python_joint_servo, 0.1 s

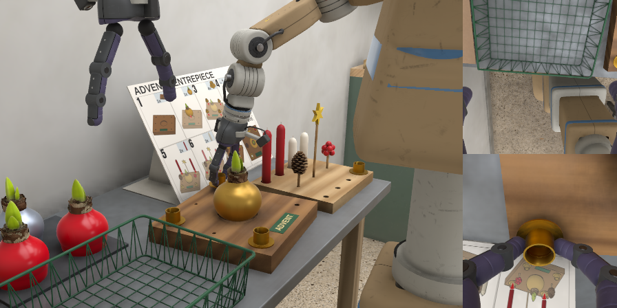R joints 79 26 -114 72 -49 -12 46, 493 -264 67, 26 1 -97, -1 100 1, 24, tips 0 -21 146, 0 20 146. L joints 125 19 -114 106 -69 28 -95, 372 172 337, 0 0 -100, 0 -100 0, 126, tips 0 75 146, 0 -74 147. Torso joints 618. Base. Camera -11 650 464, 44 -84 -31, -89 -46 0
right.servo_j([1.375, 0.457, -1.985, 1.258, -0.853, -0.211, 0.805])
right.gripper.move(0.024)
right.move_thumb(0.000, -0.021, 0.146)
right.move_index(0.000, 0.020, 0.146)
left.servo_j([2.182, 0.328, -1.993, 1.851, -1.209, 0.490, -1.651])
left.gripper.move(0.126)
left.move_thumb(0.000, 0.075, 0.146)
left.move_index(0.000, -0.074, 0.147)
torso.move(0.618)
base.move(0.000, 0.000, 0.000)

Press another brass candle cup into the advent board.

right.servo_j([1.354, 0.445, -1.990, 1.229, -0.834, -0.211, 0.792])
right.gripper.move(0.009)
right.move_thumb(0.000, -0.012, 0.142)
right.move_index(0.000, 0.007, 0.142)
